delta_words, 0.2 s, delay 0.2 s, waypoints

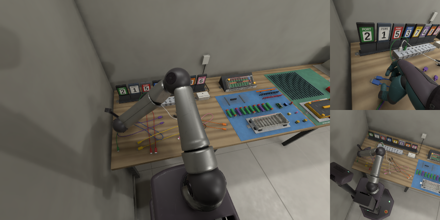R -253 727 490, -41 88 24, 51 0 86, 13, tips 17 28 107, 17 66 108, 6 44 74, -10 40 66, -21 39 59. Base. Camera 762, 0 79 61, 100 0 0

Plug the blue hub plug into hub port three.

R left 18 down 9 away 10 ccw 7 open 1t500500500i500500500m500500500r500500500l500500500 B499500500
